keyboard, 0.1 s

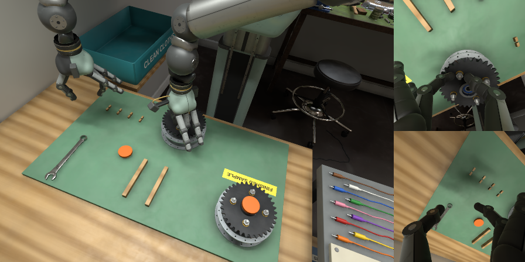R -294 481 533, 0 100 1, 94 -1 35, 58, tips 0 -39 145, 23 103 129, 0 37 146, -23 101 131. L -4 524 470, 1 100 0, -52 0 86, 18, tips 0 18 145, 23 -101 131, 0 -17 146, -23 -94 136. Base. Camera 626, 8 76 65, 99 -10 0

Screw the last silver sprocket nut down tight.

L> z5 thumb 0 -1 -1 middle 0 1 -1
